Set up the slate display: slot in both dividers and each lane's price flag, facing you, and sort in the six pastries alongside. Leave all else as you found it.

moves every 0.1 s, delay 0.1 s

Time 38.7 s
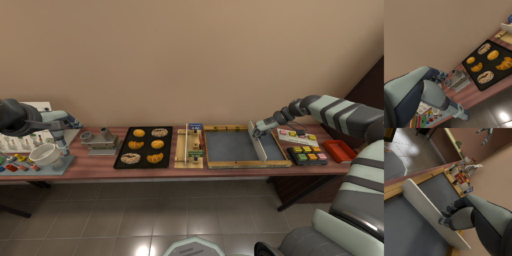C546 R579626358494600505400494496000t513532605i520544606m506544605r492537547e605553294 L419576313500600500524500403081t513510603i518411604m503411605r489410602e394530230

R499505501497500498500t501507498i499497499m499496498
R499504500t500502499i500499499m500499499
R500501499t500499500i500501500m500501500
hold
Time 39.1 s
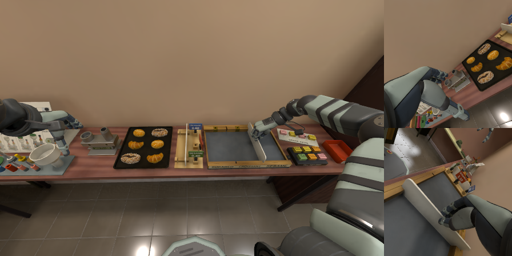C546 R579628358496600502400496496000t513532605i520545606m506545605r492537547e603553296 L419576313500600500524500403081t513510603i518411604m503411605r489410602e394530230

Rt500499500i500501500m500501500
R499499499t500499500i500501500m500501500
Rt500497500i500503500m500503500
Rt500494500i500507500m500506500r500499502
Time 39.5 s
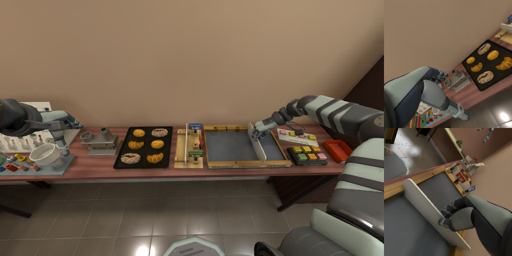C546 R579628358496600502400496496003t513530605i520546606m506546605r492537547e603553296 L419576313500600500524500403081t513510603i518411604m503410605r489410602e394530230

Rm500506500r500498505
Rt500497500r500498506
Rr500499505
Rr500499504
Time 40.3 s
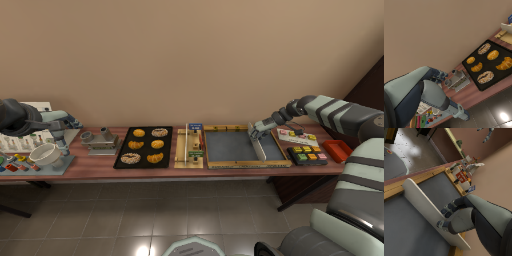C546 R579628358496600502400496496016t513525605i520553606m506553605r492534555e603553296 L419576313500600500524500403081t513510603i518411604m503410605r489410602e394530230

R498469499
R493464498499500500500
R474471498
R454482499e494493502
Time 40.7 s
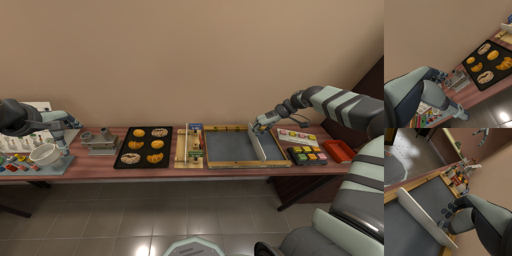C546 R578616358496600502400496496015t513526604i520553606m505553605r492534555e602547294 L419576313500600500524500403081t513510603i518411604m503411605r489410602e394530230

R442492499500501499500e493499506
R438498498
R437500498
R437500498500501500500
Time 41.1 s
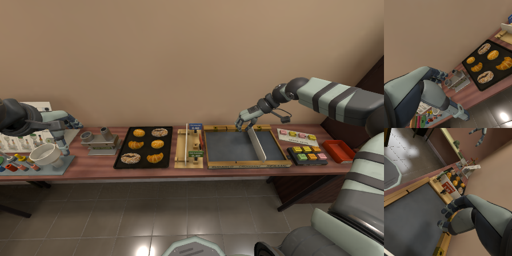C546 R556612358497600501400497497015t513526604i520553606m505553605r492534555e599545295 L419576313500600500524500403081t513510603i518411604m503411605r489410602e394529230

R437500498
R437501498500501500500
R438501498
R440500498500501500500
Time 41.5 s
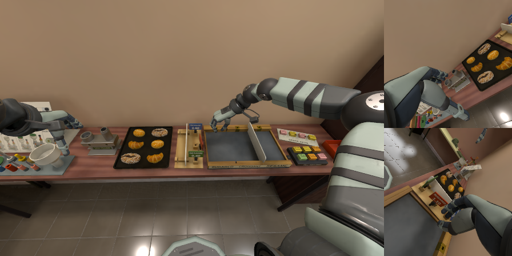C546 R529612357499600501400499498015t513526604i520553606m505553605r492534555e589544302 L419576313500600500524500403081t513510603i518411604m503411605r489410602e394529230

R441500498e465504519
R445501498e465506517
R458501498500500500500
R472499498
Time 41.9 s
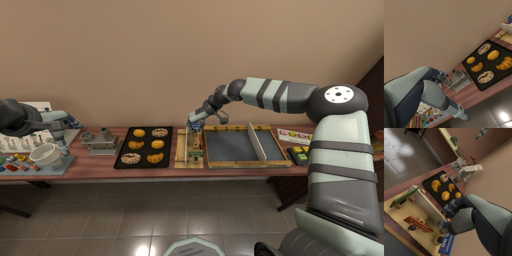C546 R504613356499600501400499499015t513526604i520553606m505553605r492534555e575545309 L419576313500600500524500403081t513510603i518411604m503411605r489410602e394529230

R487499499500501500500
hold
hold
hold
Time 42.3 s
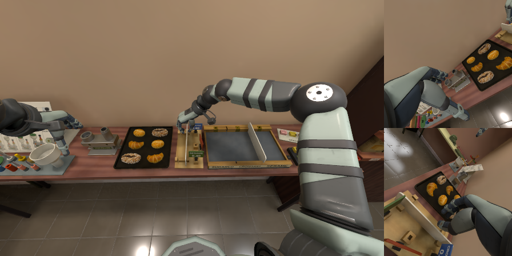C546 R496613356500600500400500500015t513526604i520553606m505553605r492534555e569545311 L419576313500600500524500403081t513510603i518411604m503411605r489410602e394529230

R501499499
hold
R501499499
R502499499
hold
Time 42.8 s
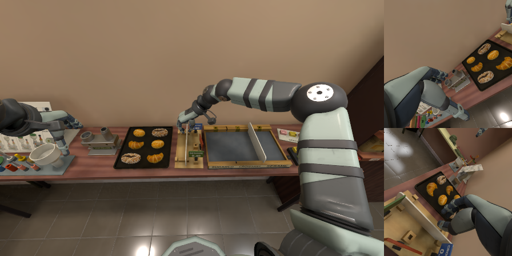C546 R496613356500600500400500500015t513526604i520553606m505553605r492534555e570545311 L419576313500600500524500403081t513510603i518411604m503411605r489410602e394529230

hold
hold
R501507499
R501515499
R501523499
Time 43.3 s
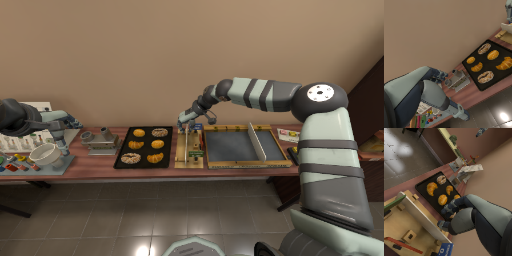C546 R496614356500600500400500500015t513526604i520553606m505553605r492534555e570546311 L419576313500600500524500403081t513510603i518411604m503411605r489410602e394529230

R501525500
R500523499
R500518499
R501514499
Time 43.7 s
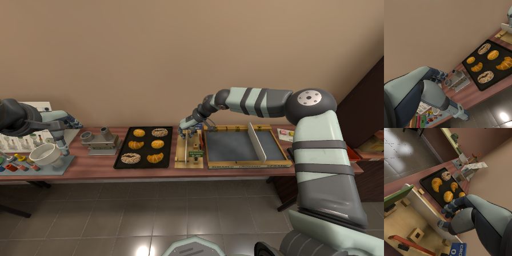C546 R497624356500600500400500500015t513526604i520553606m505553605r492534555e569550313 L419576313500600500524500403081t513510603i518411604m503411605r489410602e394529230

R501511499
hold
hold
hold
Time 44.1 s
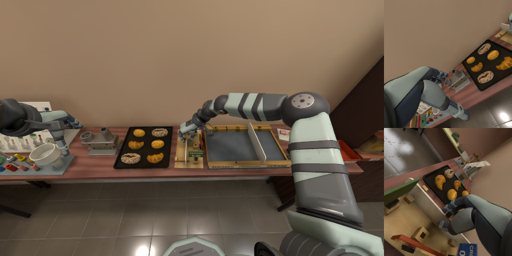C546 R497629356500600500400500500015t513526604i520553606m505553605r492534555e569553314 L419576313500600500524500403081t513510603i518411604m503411605r489410602e394529230

Rt500502500i499495499m500497500
Rt500504500i499494499m500496500
Ri500494500m500496500
Rt500503500i500496500m500496500
Rt500503500i500496500m500496500
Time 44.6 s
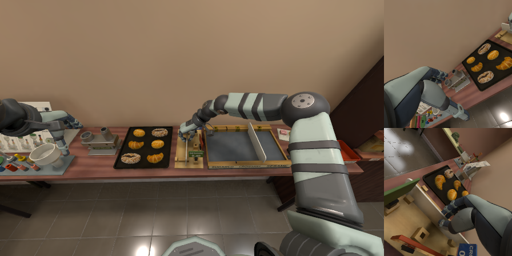C546 R497629356500600500400500500007t513529604i520548605m505550605r492534555e569553314 L419576313500600500524500403081t513510603i518411604m503410605r489410602e394529230

Rt500503500i500495500m500496500
Rt500504500m500495500
Rt499500500i500499500m500499500
Rt500504499i499497499m500499499r500500499
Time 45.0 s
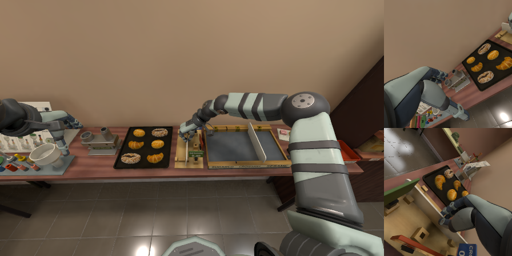C546 R496629356500600500400500500001t513531605i521545606m505545606r492534555e569553314 L419576313500600500524500403081t513510603i518411604m503410605r489410602e394529230

Rt501509497i498496498m500498498r500500497
R501497499
R501490499t501509497i499495498m500496498
R499483499i499494498r500500498
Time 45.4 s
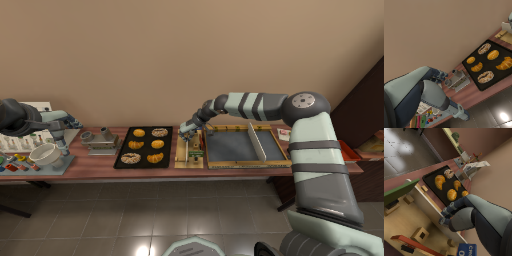C546 R497628356500600500400500500000t513532604i520545606m505545605r492534553e569553314 L419576313500600500524500403081t513510603i518411604m503411605r489410602e394529230

R497479499r500500498
R493476499r500500498
R488475499
R488471500r500500498
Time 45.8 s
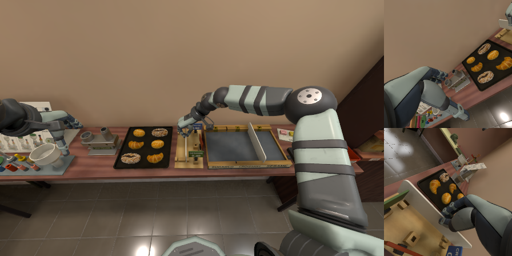C546 R494619356500600500400500500000t513532604i520544606m505545605r492534551e568548313 L419576313500600500524500403081t513510603i518411604m503411605r489410602e394529230

R493466499e494489496
R498467499
R501474499r500501498
R501483499
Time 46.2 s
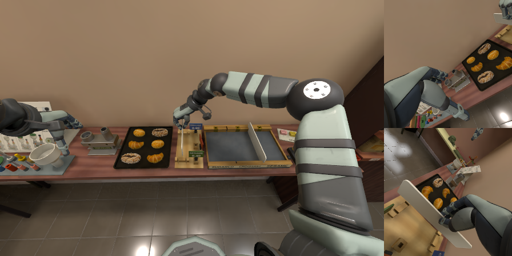C546 R492606356500600500400500500000t513532604i520544606m505545605r492534549e566543311 L419576313500600500524500403081t513510603i518411604m503411605r489410602e394529230

hold
hold
Rr500501500
hold
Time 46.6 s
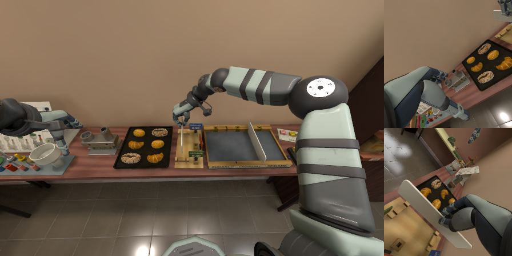C546 R492603356500600500400500500000t513532604i520544606m505545605r492535547e566541310 L419576313500600500524500403081t513510603i518411604m503411605r489410602e394529230

hold
R509497499
R519496500501500501500
R533495501501500502500
R545495501501500503500
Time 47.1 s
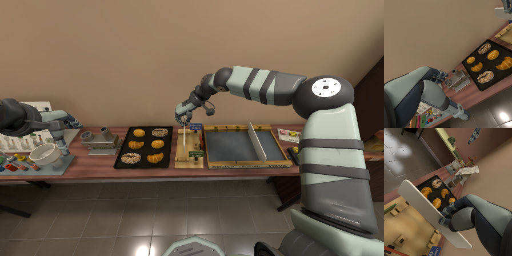C546 R495603356500600501400500500000t513532604i520544606m505545605r492536547e569541309 L419576313500600500524500403081t513510603i518411604m503410605r489410602e395529230

R553500499500500503500
R555505498500500503500
R555512497501501503500e538512486
R554517497501501503500e536515486
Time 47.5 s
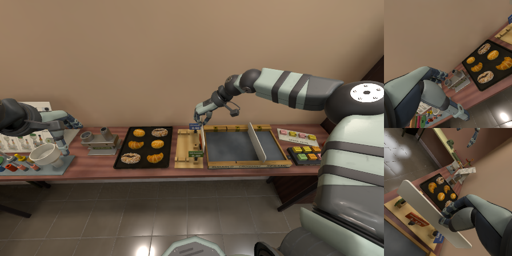C546 R516603357495600501400495500000t513532604i520544606m505545605r492536547e585542303 L419576313500600500524500403081t513510603i518411604m503410605r489410602e394529230

R554519498501500502500e531515487
R551518499501500502500
R548517500500501502500
R541516501500500502500
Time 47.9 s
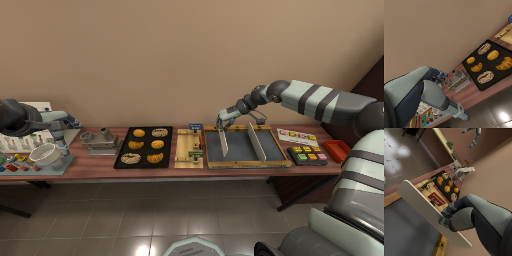C546 R538611357490599503400490501000t513532604i520544606m505545605r492536547e599548297 L419576313500600500524500403081t513510603i518411604m503411605r489410602e394530230

R527515501
R513514500
R504508499
hold
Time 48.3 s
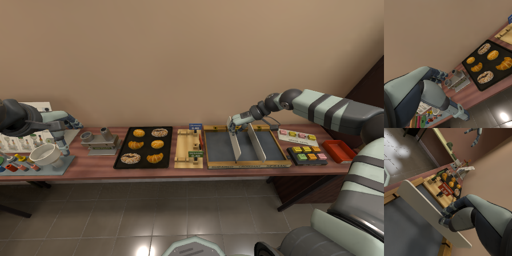C546 R551618358488599503401488500000t513532604i520544606m505545605r492536547e603552295 L419576313500600500524500403081t513510603i518411604m503411605r489410602e394530230

hold
hold
R499499499
hold
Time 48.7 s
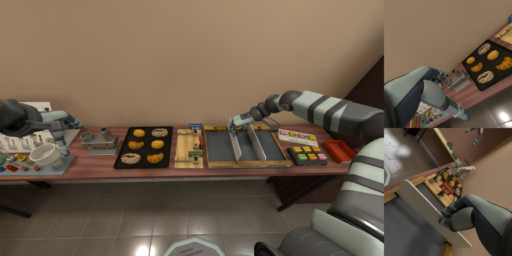C546 R551619358488599503401488501000t513532604i520544606m505545605r492536547e603552295 L419576313500600500524500403081t513510603i518411604m503411605r489410602e394530230

R499501499501501502500
R499502499501501503500
R500503498501501503500
R500502499501501503500
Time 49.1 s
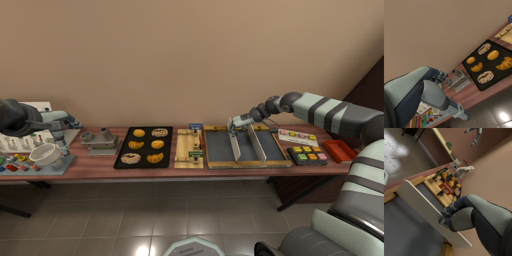C546 R551620358486599504401486501000t513532604i520544606m505545605r492536547e604554295 L419576313500600500524500403081t513510603i518411604m503411605r489410602e394530230

R500503498502501502500
R499502497503500500500
R500501497503498500500
R500500498503496500500
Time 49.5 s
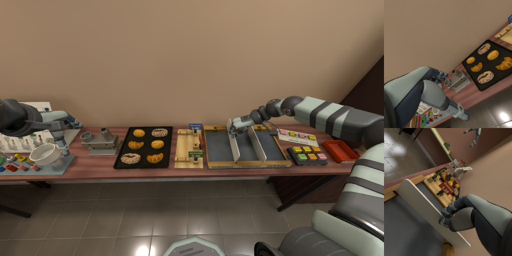C546 R550622357483598507401483502000t513532604i520544606m505545605r492536547e606555294 L419576313500600500524500403081t513510603i518411604m503411605r489410602e394530230

R500501498502495499500
R499501497502495499500
R499502497500498498500
R498503498498502497500
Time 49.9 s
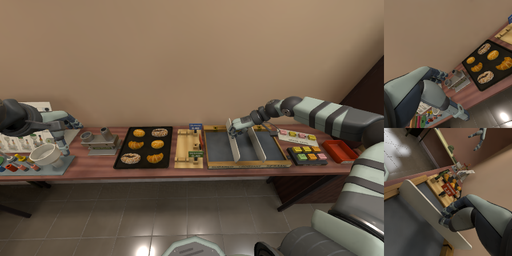C546 R550622357483598509401484495000t513532604i520544606m505545605r492536547e606555294 L419576313500600500524500403081t513510603i518411604m503411605r489410602e394530230

R498503498497503497500
R499503498497503498500
R501502499498503499500
R502501499498503499500
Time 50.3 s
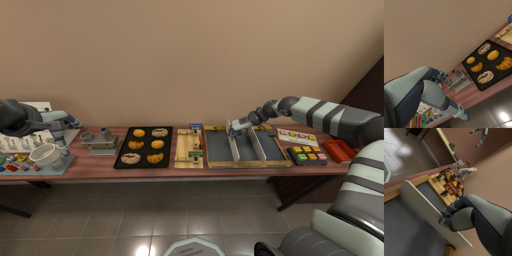C546 R550624356487599506401488498000t513532604i520544606m505545605r492536547e604554295 L419576313500600500524500403081t513510603i518411604m503411605r489410602e394530230

R502500499498503499500
R501501499499503498500
R500501499499501498500
R498502499498498497500
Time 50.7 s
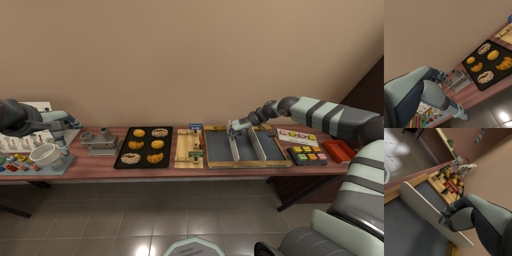C546 R551625357490599504401489503000t513532604i520544606m506545605r492536547e604554295 L419576313500600500524500403081t513510603i518411604m503411605r489410602e394530230

R497503500498498497500t503508498m499496499r500501499
R496502500499499497500
R498500500
hold
